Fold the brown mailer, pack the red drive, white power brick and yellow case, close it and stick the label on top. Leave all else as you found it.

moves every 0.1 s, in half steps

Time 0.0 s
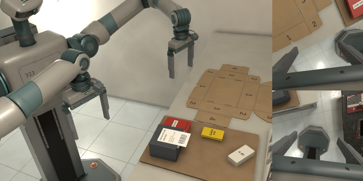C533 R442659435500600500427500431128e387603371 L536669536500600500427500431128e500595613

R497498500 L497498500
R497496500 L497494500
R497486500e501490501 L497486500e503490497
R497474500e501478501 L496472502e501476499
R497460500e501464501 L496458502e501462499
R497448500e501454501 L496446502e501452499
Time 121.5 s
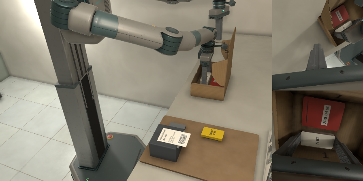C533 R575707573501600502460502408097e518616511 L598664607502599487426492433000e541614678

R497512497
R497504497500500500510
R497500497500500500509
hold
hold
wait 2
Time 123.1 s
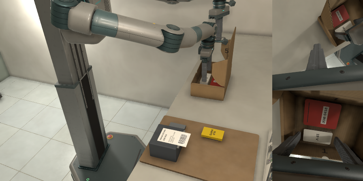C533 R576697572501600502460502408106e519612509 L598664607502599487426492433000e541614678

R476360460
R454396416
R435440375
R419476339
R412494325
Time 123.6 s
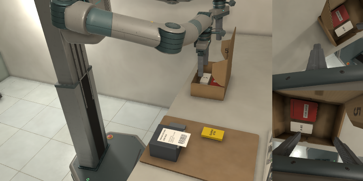C533 R565680552502600502460503408106e518601484 L598664607502599487426492433000e541614678

R416500318
R426502316500500503497
R445502312
R465502311499502501492
R488502307
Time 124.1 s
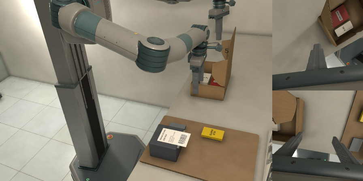C533 R553681515502600502460503409095e500599451 L598664607502599487426492433000e541614678

R507502303499502501492
R520500301
R527502304500502500491
R525514321
R521532344500502500497
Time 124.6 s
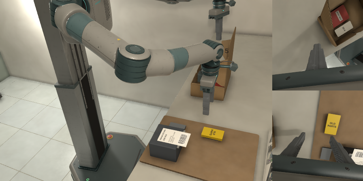C533 R557682476501600503459503409075e484597434 L598664606502599487426492433000e541614678

R515560384
R510580423497502500500
R505568459
hold
hold
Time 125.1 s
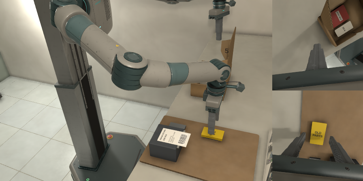C533 R559694463501600502458502409076e481602433 L598664606502599487426493433000e541614678

R497502500
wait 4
R499498501
hold
R499498501
R499498501
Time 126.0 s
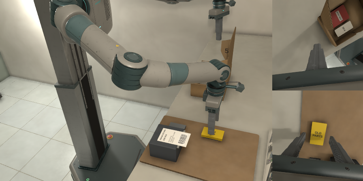C533 R559694463501600502458502409076e481602433 L598664606502599487426492433000e541614678

hold
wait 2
R497524500
R499546501
R497558500
R500550500
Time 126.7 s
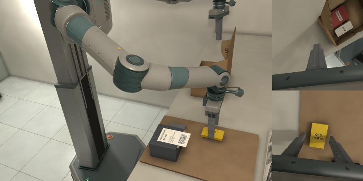C533 R559701463501600502458502409076e482605435 L598664606502599487426493433000e541614678

R499534499
hold
hold
hold
R497500500501500499470
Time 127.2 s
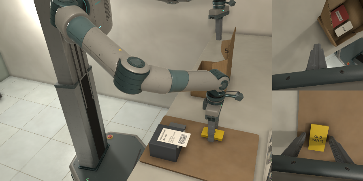C533 R559705463501600502458502409076e482608436 L598664606502599487426493433000e541614678

hold
hold
hold
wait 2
R497488500
R497468500
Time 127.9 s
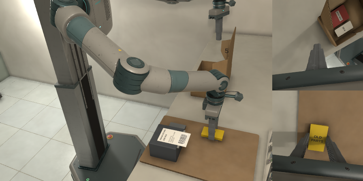C533 R559704463501600502458503409051e482608436 L598664606502599487426492433000e541614678

R497422503
R496380510
R489368533
R478386564
R466426604
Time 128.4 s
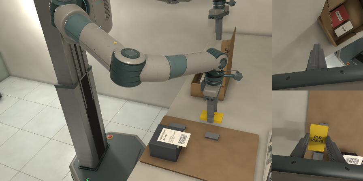C533 R558683469502600502458503409051e481598432 L598664606502599487426493433000e541614678

R458462637499498501500
R451486660
R450498670
R459502672501498501500e563514562
R473504672
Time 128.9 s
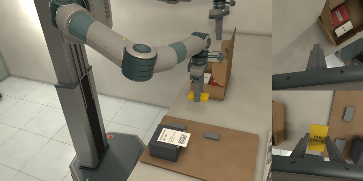C533 R550681502502600501459502409051e489599439 L598664606502599487426492433000e541614678

R498504664
R522508662501498501500
R551510656
R574512652501498499500
R592512649
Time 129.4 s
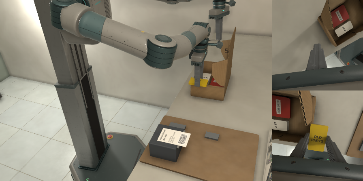C533 R559683534500600502460501408051e507602462 L598664607502599487426493433000e541614678

R593512639
R569508599
R537502555
hold
hold
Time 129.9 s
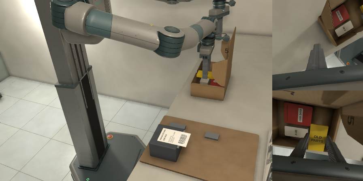C533 R570685550501600502460502408051e516604482 L598664607502599487426492433000e541614678

hold
hold
hold
R499534499500498500500
R499568499
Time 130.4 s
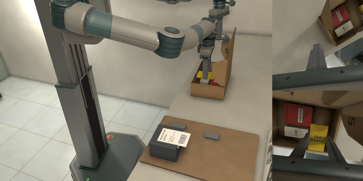C533 R570687550501600502460502408051e516604482 L598664607502599487426492433000e541614678

R497598497500496500500
R498604496
R497590497
R499570499500498497500
R497544500
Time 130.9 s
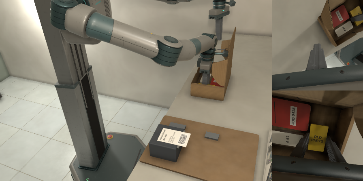C533 R570706549501600502462502408051e514615487 L598664607502599487426492433000e541614678

R497526500
hold
R497506497500500500511
hold
R497500497
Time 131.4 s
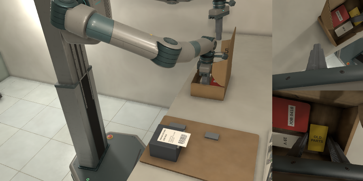C533 R570708550501600502462502407062e514617488 L598664607502599487426492433000e541614678

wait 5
R498498496
hold
hold
R497490497 L498446493505530488500
R497476497 L498396485510560477500
R497430497 L498360469515582468500e531426490
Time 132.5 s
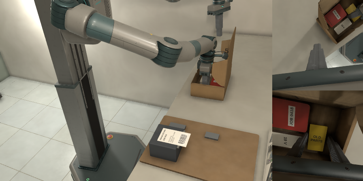C533 R570707549501600502462502407062e514616487 L599654605507599489414500448000e542611678

R496386496 L497358452516586466500
R488360487503506500500 L497372425515584468500
R478360470503516500500 L499390400514580469500e544436435
R456390432506538500500 L500412368513574474500e547442414
R439424397508556500497 L500430344511568475500
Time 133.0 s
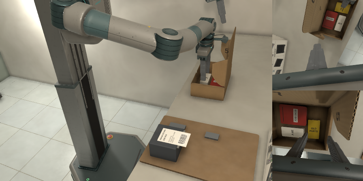C533 R566682543503600503451504413062e514603476 L599631587523597490403523504000e550597669

R430450374513574501500 L497448332510562477500
R436458371517584502500 L498464334509554478500
R458456382521590503500 L502490365506542484500
R484450400523592504500 L509512403505530488500
R523448426524590506500 L508520446
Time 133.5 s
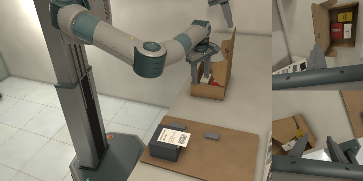C533 R557672519507599514411513457059e497601448 L599628559530594487413533536000e557592647

R558452450522586506497 L504514477498508496500
R604460477520580507500
R627468498516570509500 L499500501
R605478508512548505500
L499498501500500500500
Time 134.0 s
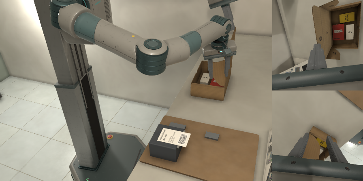C533 R577666515511597522401510506056e499600450 L600629557531594485414534538000e557593645

R521494503501510499500
hold
hold
hold
hold
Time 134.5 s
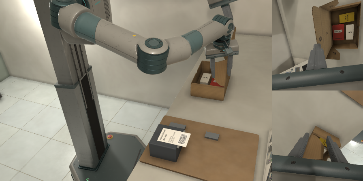C533 R578665515512597522401511508056e500600451 L599629557531594485414534538000e557593645

hold
R499500504 L499498504
R499498504
hold
hold
hold
